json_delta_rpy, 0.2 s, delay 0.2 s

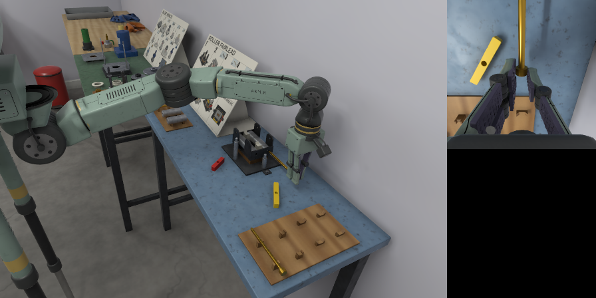R 829 -284 64, 0 1 -100, 100 -3 0, 14. Base. Camera 315 -775 603, 40 72 -56, 88 -47 3

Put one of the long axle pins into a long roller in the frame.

{"arm": {"position": {"x": 0.0, "y": 7.7, "z": -1.3}, "rotation": {"roll": -0.5, "pitch": 0.1, "yaw": 0.0}, "grip": 0.05}}
